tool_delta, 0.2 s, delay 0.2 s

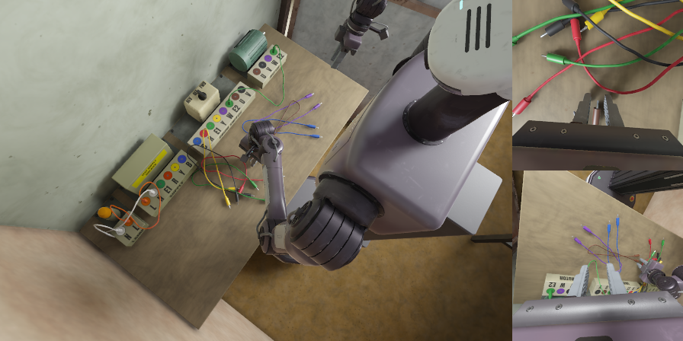R 309 861 613, -23 93 -27, -14 -31 -94, 30. L 27 1103 326, -16 97 -21, -78 0 62, 22. Base. Camera 1939, 4 97 25, 100 -5 0

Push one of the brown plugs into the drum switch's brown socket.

R500500500 L502501481499500500508 B500500500
